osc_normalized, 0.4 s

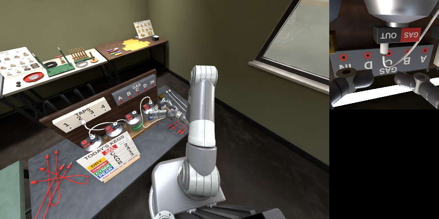R 608 76 1011, 70 71 6, -72 70 2, 29, tips 0 -27 158, 30 125 157, 0 25 160, -30 125 157. Base. Camera 15 142 1668, 62 -12 -77, -19 -98 0

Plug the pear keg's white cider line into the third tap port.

[-0.366, -0.524, 0.035, 0.037, 0.314, 0.026, 0.60, 0.000, 0.000, 0.000, 0.000, 0.000, 0.000, 0.000, 0.000, 0.000, 0.000, 0.000, 0.000, 0.000, 0.000, 0.000]
